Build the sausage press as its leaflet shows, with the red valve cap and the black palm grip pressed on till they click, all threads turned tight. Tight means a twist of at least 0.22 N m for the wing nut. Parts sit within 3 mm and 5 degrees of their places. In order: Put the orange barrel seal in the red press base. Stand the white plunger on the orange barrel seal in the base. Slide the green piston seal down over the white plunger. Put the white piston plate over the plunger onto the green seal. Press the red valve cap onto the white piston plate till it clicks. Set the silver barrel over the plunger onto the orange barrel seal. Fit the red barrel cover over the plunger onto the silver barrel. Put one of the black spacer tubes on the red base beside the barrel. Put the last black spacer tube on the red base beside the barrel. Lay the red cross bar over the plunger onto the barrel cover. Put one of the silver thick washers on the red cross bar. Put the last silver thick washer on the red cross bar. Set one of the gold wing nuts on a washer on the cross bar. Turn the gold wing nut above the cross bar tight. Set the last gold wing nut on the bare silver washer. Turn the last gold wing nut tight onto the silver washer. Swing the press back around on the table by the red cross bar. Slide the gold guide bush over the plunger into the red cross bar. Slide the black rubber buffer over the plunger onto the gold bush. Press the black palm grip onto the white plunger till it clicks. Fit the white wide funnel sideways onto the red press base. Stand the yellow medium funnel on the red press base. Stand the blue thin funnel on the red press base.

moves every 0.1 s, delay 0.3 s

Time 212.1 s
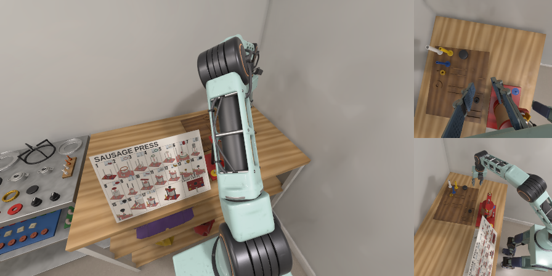C545 R548616427513598515574501433047e510531334

B500470500
B501472500
B501474500
B500477500
B500480500
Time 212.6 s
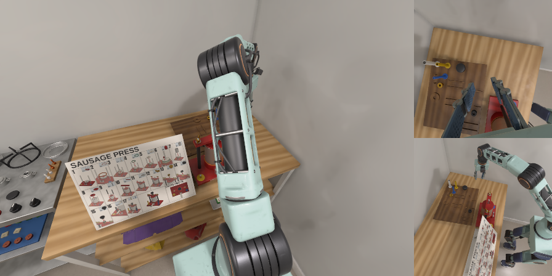C545 R548616427513598515574501433047e510531334

B500483500
B500486500
B500490500
B500494500
hold
